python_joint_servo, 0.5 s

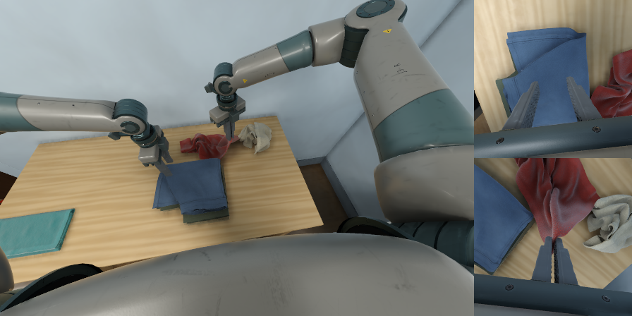R joints 99 19 -113 103 -88 70 51, 569 -47 1000, 2 -1 -100, 52 -85 2, 6. L joints 95 45 -113 128 81 -73 -6, 466 209 982, 0 0 -100, 100 1 0, 50. Torso joints 813. Base. Head -9 57. Camera 126 -10 1524, 53 -8 -84, -15 -99 0
right.servo_j([1.725, 0.334, -1.966, 1.803, -1.528, 1.214, 0.885])
right.gripper.move(0.006)
left.servo_j([1.666, 0.794, -1.969, 2.238, 1.413, -1.268, -0.100])
left.gripper.move(0.050)
torso.move(0.813)
base.move(0.000, 0.000, 0.000)
head.move(-0.151, 1.001)

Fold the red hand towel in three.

right.servo_j([1.855, 0.266, -1.943, 1.771, -1.513, 1.311, 0.642])
right.gripper.move(0.007)
